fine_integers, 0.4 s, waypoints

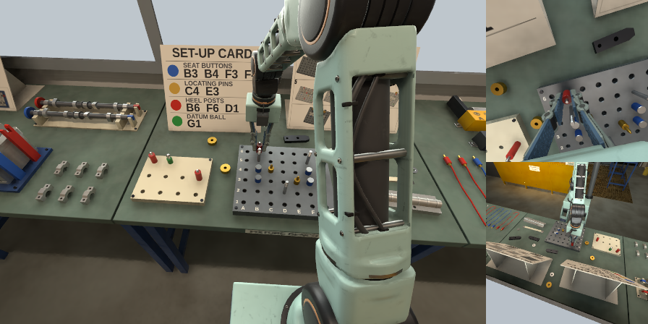R 531 115 64, 1 0 -100, -1 -100 0, 19. Base. Camera -3 140 625, 63 4 -78, 6 -100 0
53098,11516,6405,-31367,191,-113,1853,0,0,0

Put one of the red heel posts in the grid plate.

52701,13489,11344,-31376,193,-118,3384,-5,-11,0
